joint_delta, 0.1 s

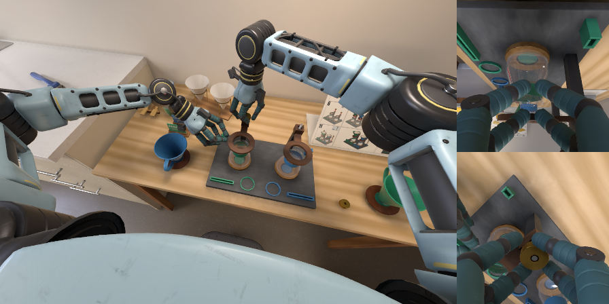R joints 96 3 -92 65 96 -91 103, 514 36 953, 0 0 -100, 76 -65 0, 9, tips 18 -18 132, 19 7 129, -19 18 131, -19 -9 129. L joints 90 62 -104 110 -54 47 28, 441 107 907, -1 -72 -69, 100 -1 0, 3, tips 19 10 131, 19 -10 131, -19 -11 131, -19 10 131. Torso joints 652. Base. Head 12 57. Camera 123 16 1338, 53 11 -84, 20 -98 0

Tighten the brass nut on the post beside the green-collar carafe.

R501501500500500498506523t500496500i500522502m500503500r500482502 L500499499500499499501500i500500500m500499500r500499500 B500500500
